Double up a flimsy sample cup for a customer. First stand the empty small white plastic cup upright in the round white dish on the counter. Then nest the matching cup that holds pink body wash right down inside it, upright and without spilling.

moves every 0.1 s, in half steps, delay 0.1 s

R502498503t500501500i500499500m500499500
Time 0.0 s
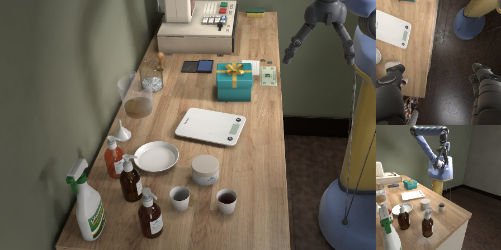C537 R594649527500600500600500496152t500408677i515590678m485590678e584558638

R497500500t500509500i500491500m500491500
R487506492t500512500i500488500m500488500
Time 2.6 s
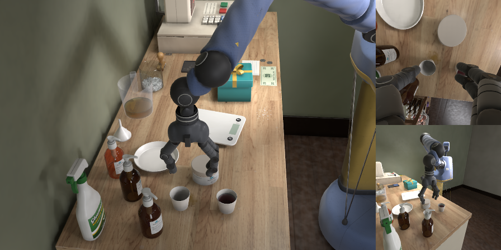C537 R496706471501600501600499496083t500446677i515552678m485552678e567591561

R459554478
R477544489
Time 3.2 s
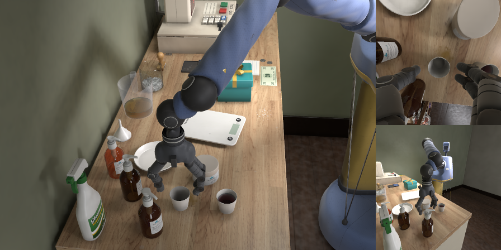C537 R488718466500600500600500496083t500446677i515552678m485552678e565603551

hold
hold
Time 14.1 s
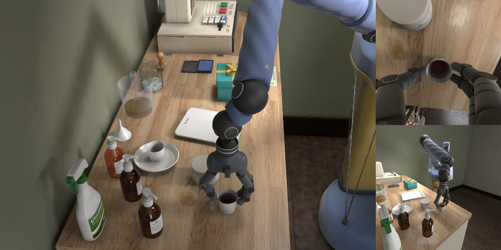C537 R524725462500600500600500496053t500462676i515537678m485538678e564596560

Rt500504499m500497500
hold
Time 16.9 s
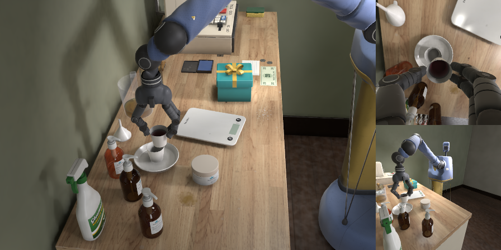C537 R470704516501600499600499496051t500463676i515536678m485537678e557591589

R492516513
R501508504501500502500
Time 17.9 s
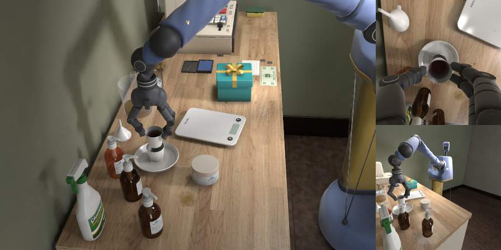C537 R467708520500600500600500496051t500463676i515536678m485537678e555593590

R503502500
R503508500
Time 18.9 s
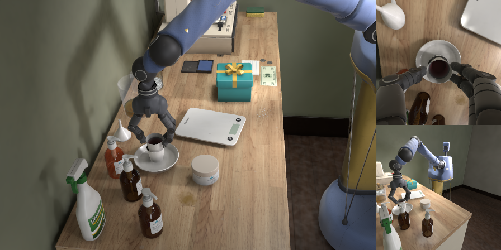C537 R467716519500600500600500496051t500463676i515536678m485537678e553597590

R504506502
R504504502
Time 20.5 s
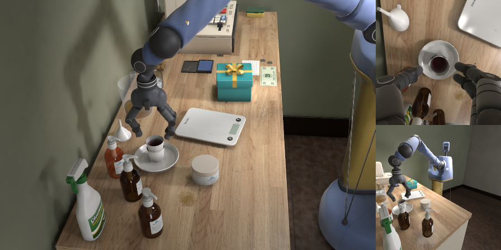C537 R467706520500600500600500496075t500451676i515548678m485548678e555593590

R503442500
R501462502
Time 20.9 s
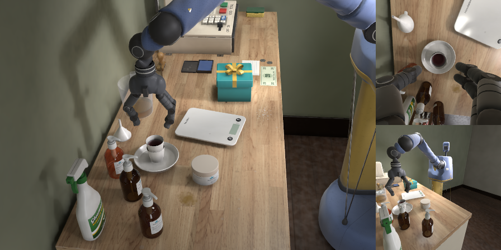C537 R467696519500600500600500496077t500449676i515549678m485549678e559588588

hold
hold
hold
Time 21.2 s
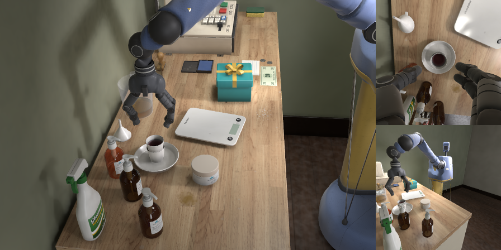C537 R467696520500600500600500496077t500449676i515549678m485549678e559587588

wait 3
R504496505
hold
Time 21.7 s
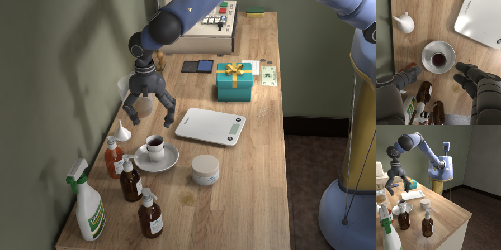C537 R467696520500600500600500496077t500449676i515549678m485549678e559587588

hold
hold
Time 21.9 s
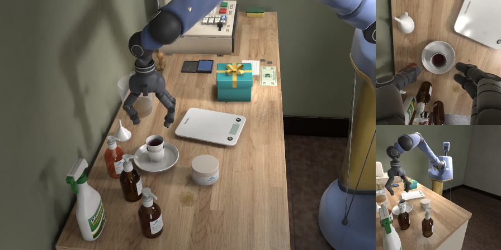C537 R467696520500600500600500496077t500449676i515549678m485549678e559587588

hold
hold
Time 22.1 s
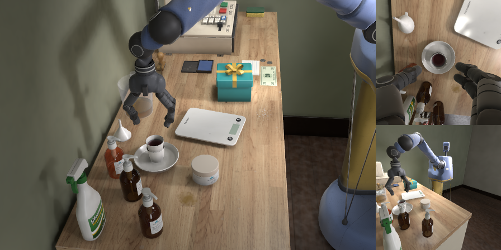C537 R467696520500600500600500496077t500449676i515549678m485549678e559587588

hold
hold
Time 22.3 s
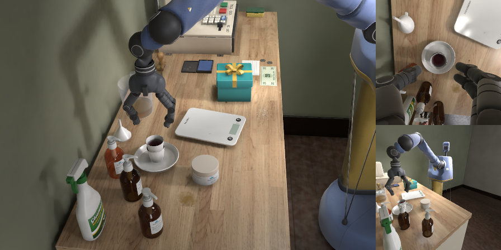C537 R467696520500600500600500496077t500449676i515549678m485549678e559587588

hold
hold
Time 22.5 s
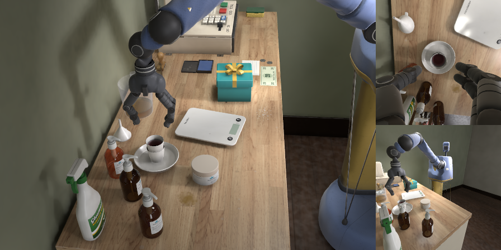C537 R467696520500600500600500496077t500449676i515549678m485549678e559587588

done
